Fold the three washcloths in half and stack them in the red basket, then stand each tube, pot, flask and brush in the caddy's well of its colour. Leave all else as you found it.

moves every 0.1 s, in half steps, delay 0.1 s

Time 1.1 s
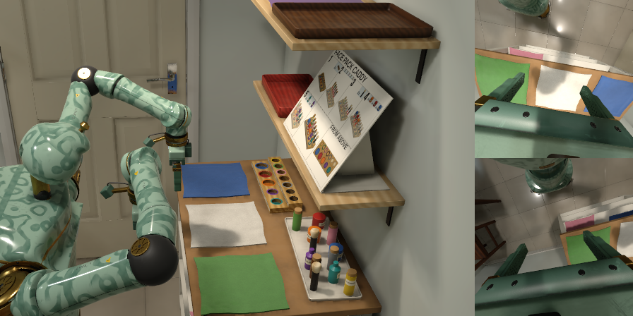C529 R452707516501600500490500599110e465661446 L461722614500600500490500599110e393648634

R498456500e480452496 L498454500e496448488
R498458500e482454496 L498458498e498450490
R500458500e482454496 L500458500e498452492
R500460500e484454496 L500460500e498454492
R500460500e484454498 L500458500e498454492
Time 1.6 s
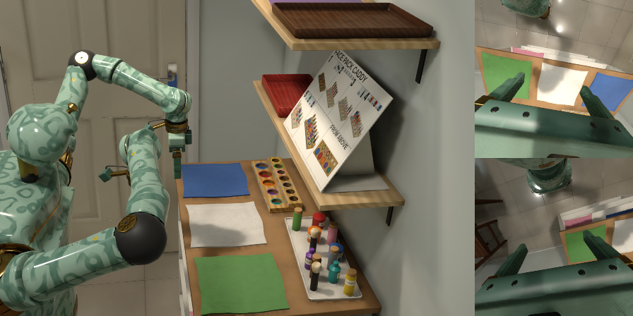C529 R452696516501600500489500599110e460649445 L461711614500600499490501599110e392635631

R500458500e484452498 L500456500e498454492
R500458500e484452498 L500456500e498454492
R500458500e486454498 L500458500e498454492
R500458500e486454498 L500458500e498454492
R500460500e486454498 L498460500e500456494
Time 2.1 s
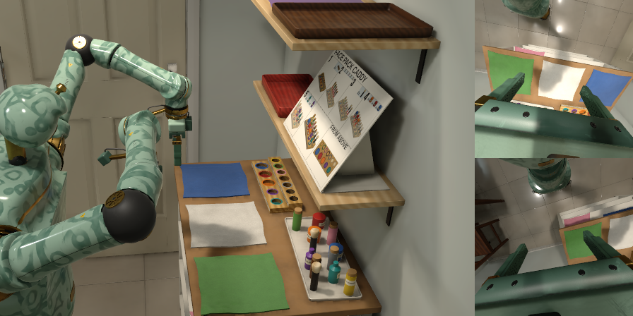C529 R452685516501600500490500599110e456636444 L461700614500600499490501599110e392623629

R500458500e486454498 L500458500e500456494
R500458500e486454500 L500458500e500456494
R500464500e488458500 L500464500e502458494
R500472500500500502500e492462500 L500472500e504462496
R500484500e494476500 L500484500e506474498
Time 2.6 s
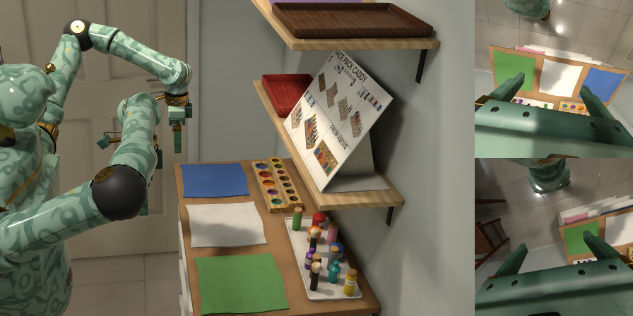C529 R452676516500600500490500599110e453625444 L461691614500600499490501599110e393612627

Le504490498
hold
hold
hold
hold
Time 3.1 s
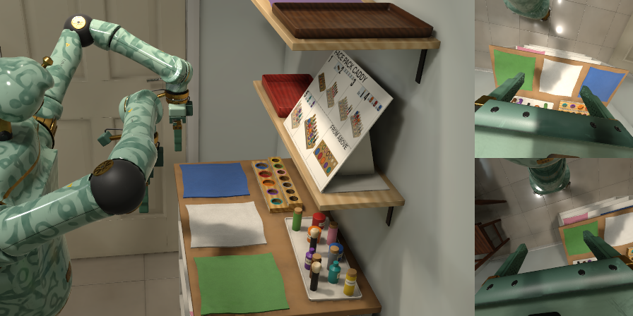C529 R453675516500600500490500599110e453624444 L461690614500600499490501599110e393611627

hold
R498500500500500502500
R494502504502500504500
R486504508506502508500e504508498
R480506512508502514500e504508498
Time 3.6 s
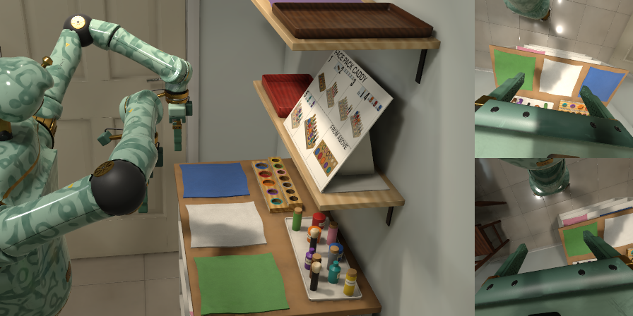C529 R451676517497600502490498599110e453625444 L461690614500600499490501599110e393611627

R474508515510502520500e506512498
R470510521511504524500e510520496
R463508525515508530500e512526494
R457504531517510534500e512526496
R453500535519512540500e512528494
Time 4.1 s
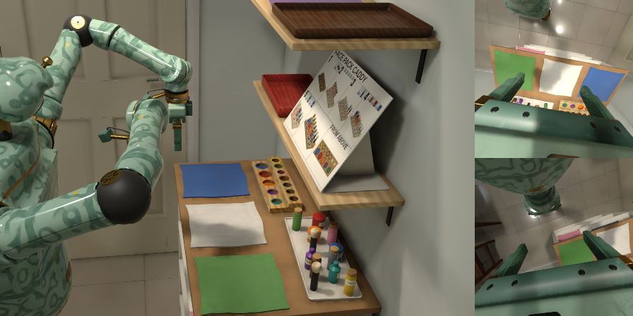C529 R443678523474596514497485599110e455630444 L461690614500600499490501599110e393611627

R451494539521514544500e514536492
R451486543521518550500e516544490
R453476549523522557500e516548490
R459464553523528561500e514546492
R469454555521532564500e514550490
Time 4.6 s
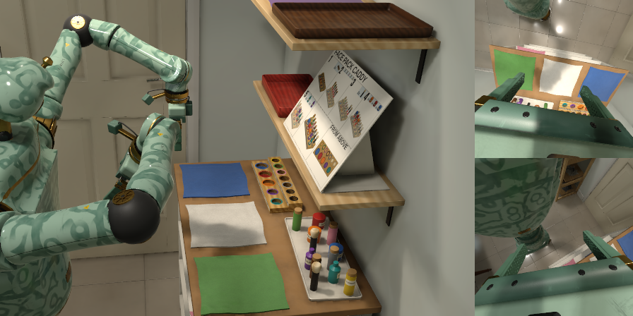C529 R431674535440570539526471592110e459640442 L461690614500600499490501599110e393611627

R483446558518536570500e512554488
R501440558516542576500e510558486
R523438557512546582500e508562484
R547440555508548586500e506564486
R571452554504552590500e504570486
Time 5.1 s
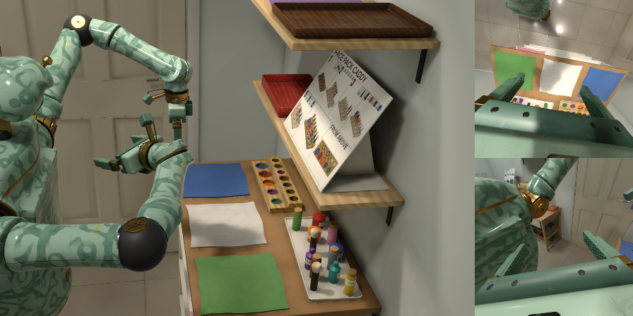C529 R434660550431516571571495570110e462654440 L461690614500600499490501599110e393611627

R595468548498554596500e502572488
R617490541492554600500e498574486
R631520531486552602500e494574486
R636554521480552606500e490574486
R632590511474548609500e486574486
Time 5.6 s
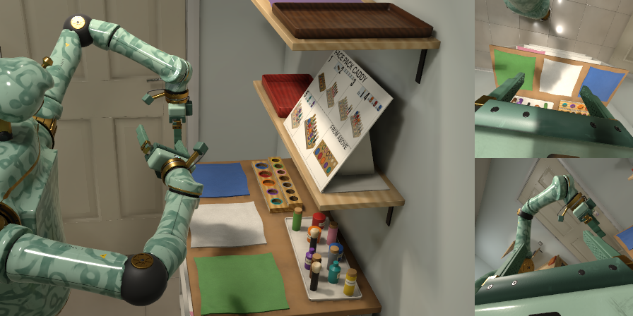C529 R464661560478481596567568530110e461672437 L461690614500600499490501599110e393611627

R622624501470546611500e482574486
R600654488466542613500
R572668482462536607500
R550650479458534591500e484546496
R534628479454532577500e490534504
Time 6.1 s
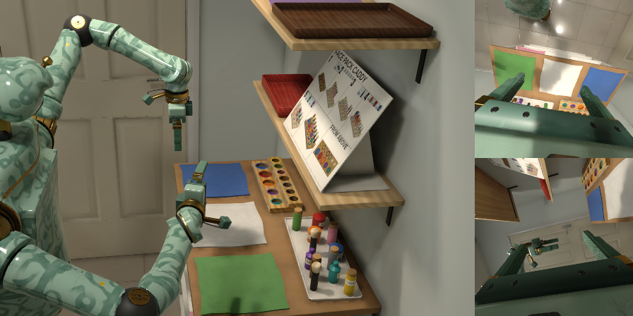C529 R487699557521513597484598490110e457687434 L461690614500600499490501599110e393611627

R519616472454530571500e492528508
R509606464455528563500e494522508
R503590454455528555500e496514510
R497578448457528549500e498512510
R491570444457528545500e498510510
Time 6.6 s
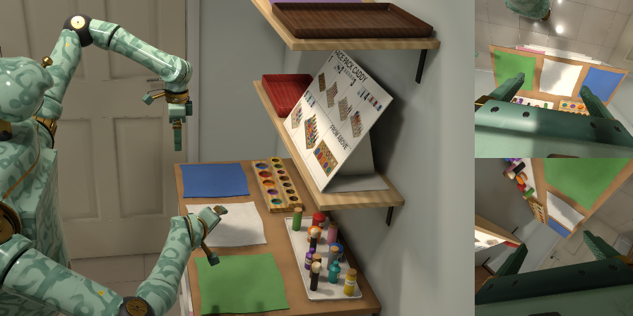C529 R490725547523561576430564470110e455693436 L461690614500600499490501599110e393611627

R485564440457528541500e498510510
R483552438459526537500e498510510
R481544438461524533500e498510510
R481538438461522527500e498508510
R483528440463518523500e498508510
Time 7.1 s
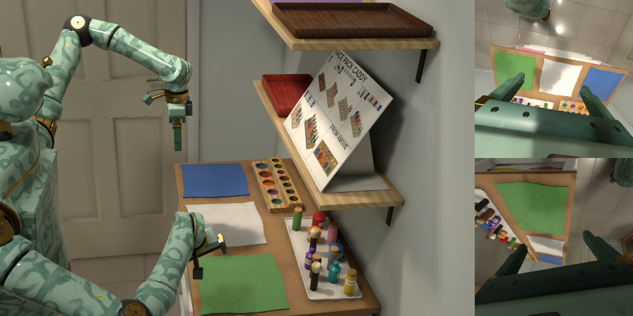C529 R485739530513589545407526474110e454696438 L461690614500600499490501599110e393611627

R483522442466516519500e498508510
R485518444468516515500e498506508
R489512448470514513500e498506508
R491508452474512509500e500506508
R493506458476510507500e500506506
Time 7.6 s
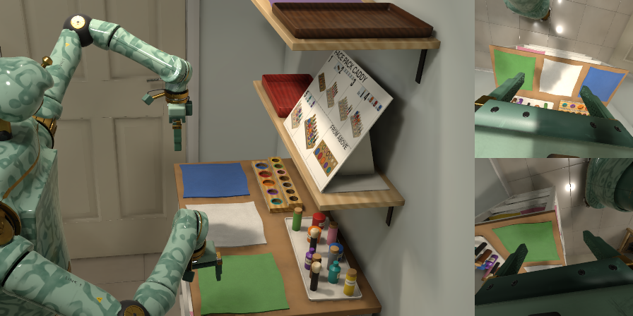C529 R481743516503598518402506483110e453698439 L461690614500600499490501599110e393611627

R497502464480508506500e498504506
R499500468482506504500e498502506
R499500472484504502500e500502504
R498500478488504502500e500504504
R500498484490504500500e500502504
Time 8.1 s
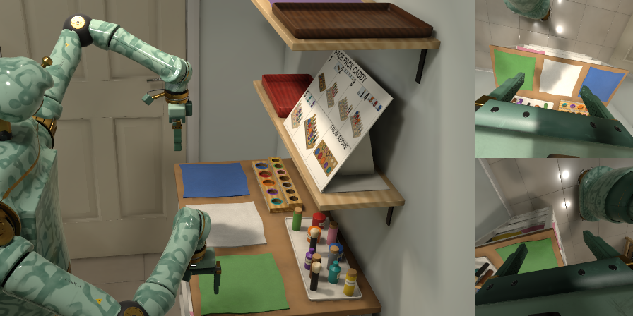C529 R480743508500600504401501488110e453700440 L461690614500600499490501599110e393611627

R500498488e500500502
R498500492496500500500e500500502
hold
hold
hold
L498498502
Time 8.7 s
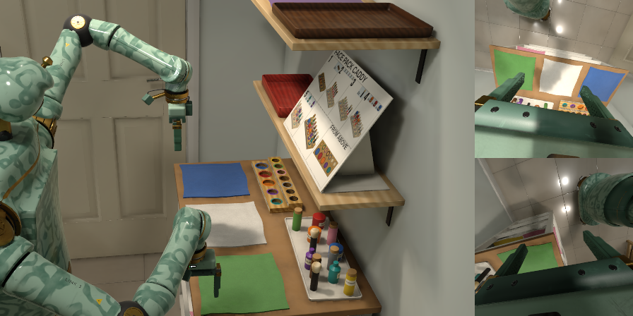C529 R480743506500600500401500489110e452700441 L461690614500600499490501599110e393611627

L496498510502498500500
L489496526502494498500
L481494540502490496500e467514523
L475494553500486494500e453524533
L467500563500484494500e447530537
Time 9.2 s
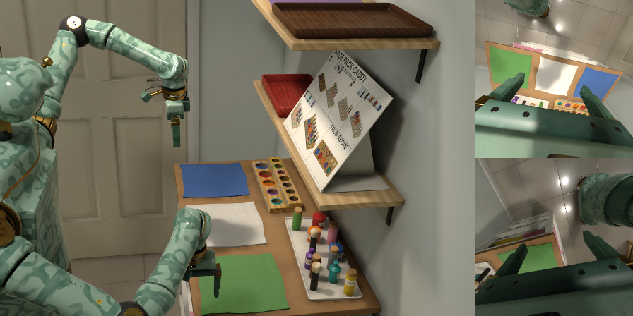C529 R480743506500600500401500489110e453700441 L458689622503600500483500599110e387613631

R500498500 L463506567500482494500e441538541
L459514565500482492500e437548543
L457528563498482492500e435564545
L459542553496484494500e441580545
L465560539492490496500e453596543
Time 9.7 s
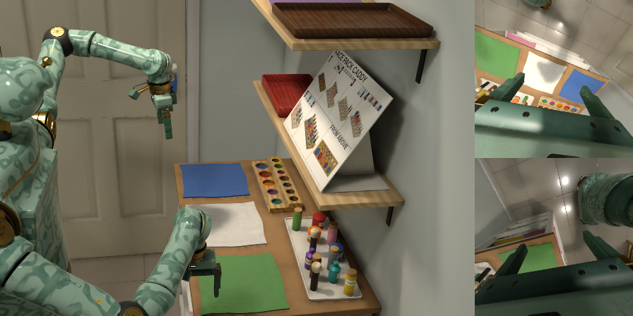C529 R480743506500600500401500488110e452700441 L448694638510599499468504595110e370629643

L476580521490502500500e471612539
L488594500488512502500e493622532
L502604478486520504500e509630524
L515608454486532504500e532636515
L523610430486544504500e550632501
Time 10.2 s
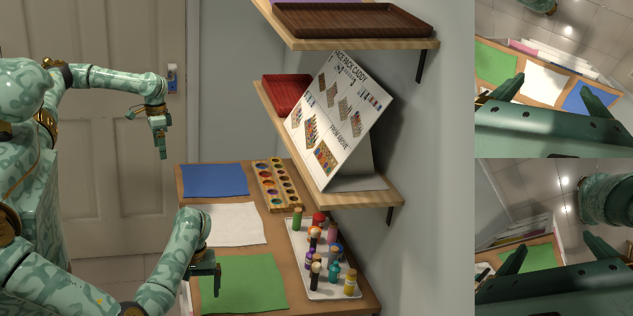C529 R480743506500600500401500489110e453700441 L446718637508599486480516597110e369661650

L532606407486554504500e564626487
L542594391488560502500e579614476
L547582377492564500500e589604462
L551566367496568498500e595588452
L551548363498570496500e601572442
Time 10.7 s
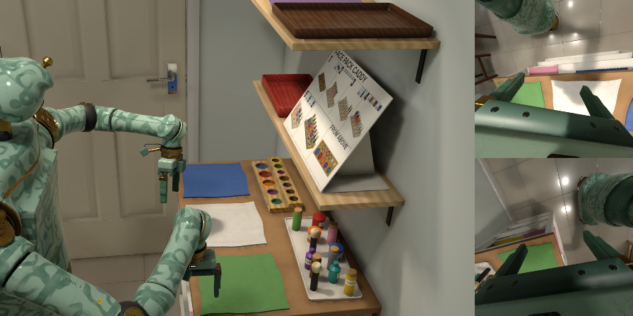C529 R480743507500600500401500489110e453700441 L457742608495597475533525591110e391690643

L549534361500570492500e601558434
L547520367504570490500e598542428
L543508373508568488500e594528426
L539498381510562486500e586516426
L534492391510558486500e576508428
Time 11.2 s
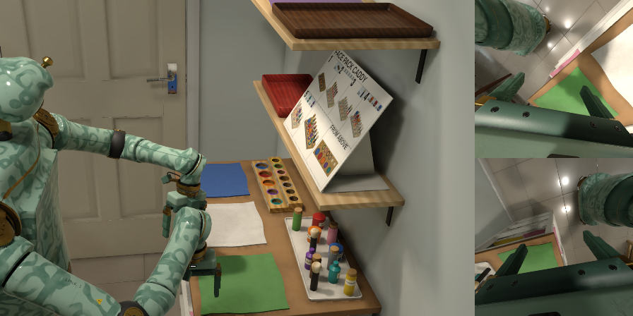C529 R480743506500600500401500489110e453700441 L469748573490598485582517555110e416700624

L528488403510554486500e565500431
L522486416512546486500
L517484430510538488500
L515484444508532490500
L511488458506524492500
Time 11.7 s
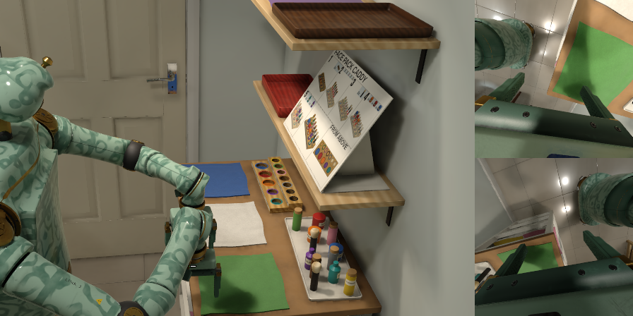C529 R480743506500600500401500489110e453700441 L475744552497600497598503518110e430700608

L505492474506516494500
L502494488
hold
hold
L498500500
hold
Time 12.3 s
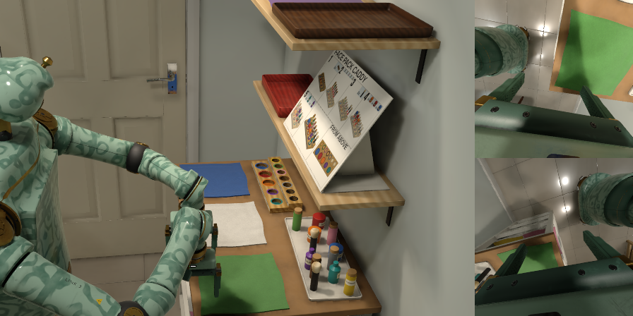C529 R480743506500600500401500489110e453700441 L475743549500600500599500511110e432699605

hold
L498498500
hold
L498500500
L498500500
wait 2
B503502500
B507504501
B510507502
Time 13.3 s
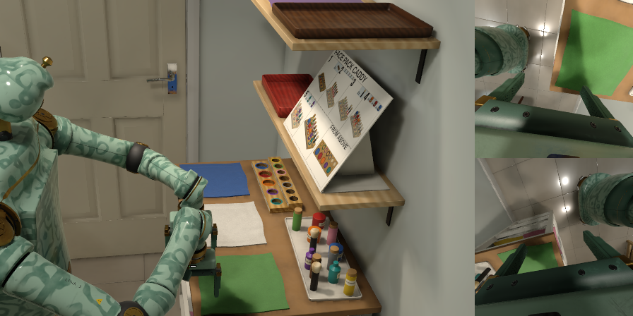C529 R481743507500600500401500489110e454700442 L476743549500600500599500511110e433699606

B513509502
B516511503
B519513503
B522515503
B524516504
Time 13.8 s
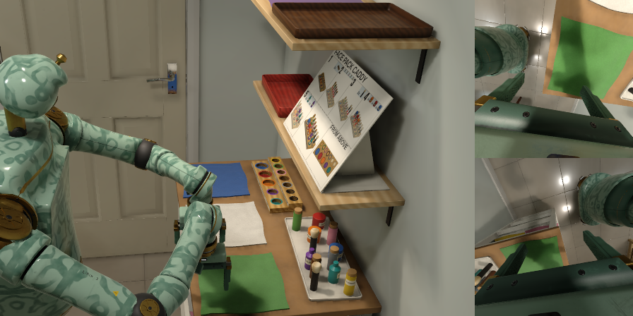C529 R488743514500600500401500488110e463700450 L483743557500600500599500512110e441699614

B525516504
B526517504
B526518504
B526518504
B525517504
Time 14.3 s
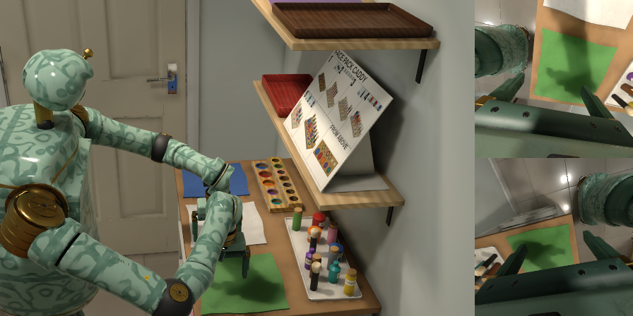C529 R501743527500600500401500486110e476700462 L495743569500600500599500514110e451699626

B524516504
B522515504
B520513504
B518511503
B515510502
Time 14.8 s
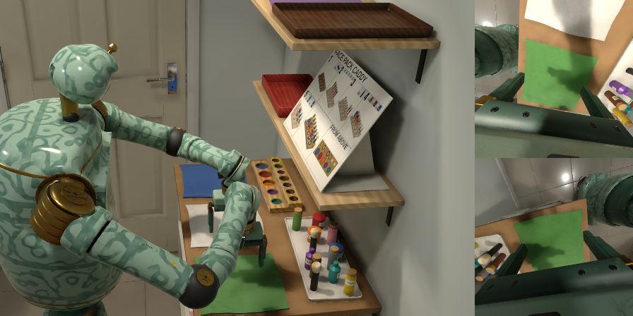C529 R511743538500600500401500485110e487700472 L505743580500600500599500515110e460699635

B511508501
B508505501
hold
hold
hold
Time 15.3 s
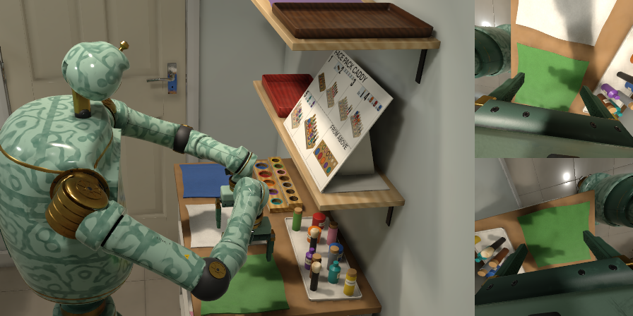C529 R515743542500600500401500484110e490700475 L509743584500600500599500516110e463699638

hold
hold
hold
hold
R498506500500500500487 L498506500500500500487
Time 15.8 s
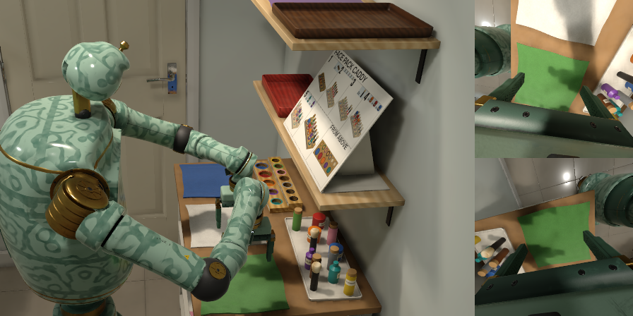C529 R515743542500600500401500484110e490700475 L508743584500600500599500516110e463699638

R500540498 L500538500
R500576496500500500486 L500574498500500500488
R500590494 L500588498
R500584496500502500487 L498582498500502498488
R500576498 L498574500
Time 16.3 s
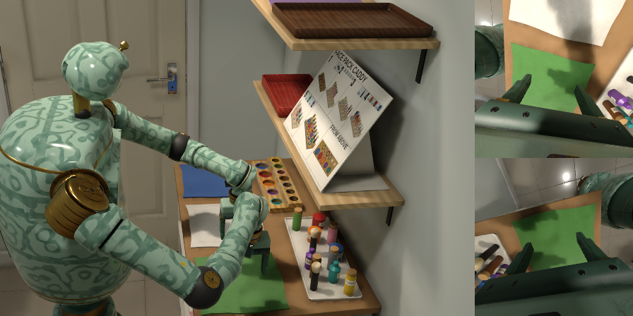C529 R515758541499600500401499484073e484709476 L509758584499600500599501516074e458708635

R498568498502500498488 L498566500500500498487
R500556498 L500556498
R500546498 L500546498
R500538500 L500536500
R498532500 L498530500
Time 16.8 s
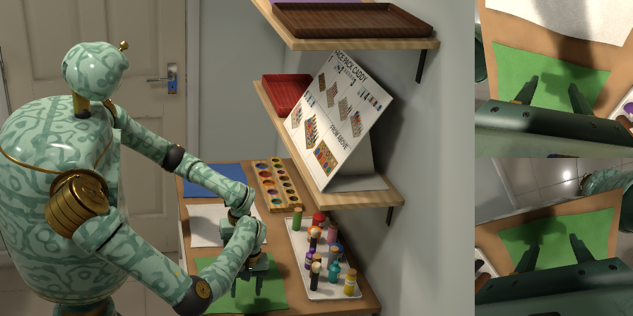C529 R515774540500600500401500484060e480715477 L509774583500600500599500515060e455714631

R500524500 L500524500
R500516500 L500518500
R500508500
R498502500 L498502500
hold
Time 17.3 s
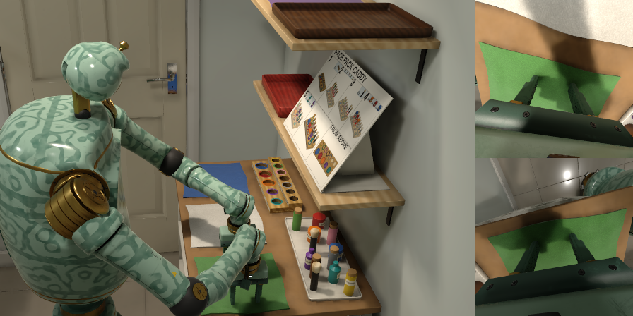C529 R515779540500600500401500484060e479716478 L509778583500600500599500515060e454715630

hold
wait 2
L500498500
L502498502
hold
L500498500
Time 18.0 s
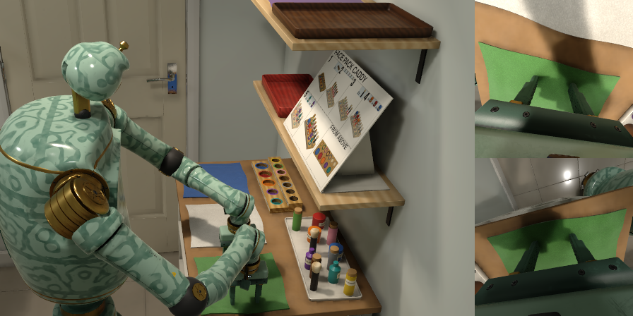C529 R515779540500600500401500484060e479716478 L509778584500600500599500516060e454715630

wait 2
R500502500 L500502500
R500504500 L500504500
R498504500 L498504500
R498504500 L498504500
hold
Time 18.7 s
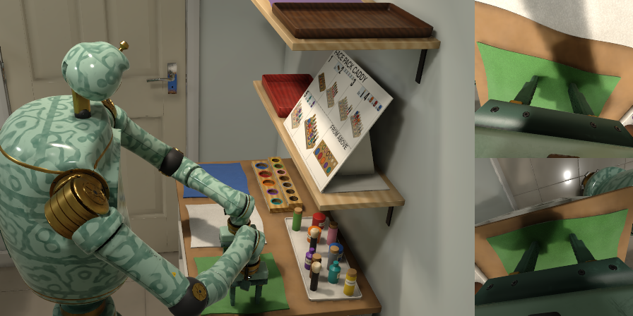C529 R515780540500600500401500484060e478717478 L509779584500600500599500516060e454716630

hold
hold
R498504500 L498502500
R498506500 L496504500
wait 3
R498504500500502500493 L498502500500500500494
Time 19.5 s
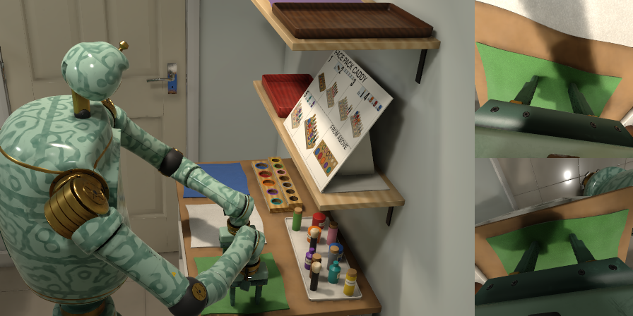C529 R515780540500600500401500484060e478717478 L509780584501600500599499516060e454716630

hold
L498502500
hold
R500506500500500500495 L498502500500500502495
hold
